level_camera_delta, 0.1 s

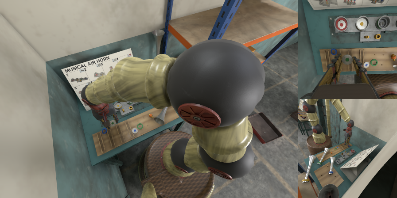R -207 666 242, 0 100 -3, 89 1 45, 37. Camera 774, 0 86 51, 100 0 0

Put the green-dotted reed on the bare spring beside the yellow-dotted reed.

R520500551498500498498
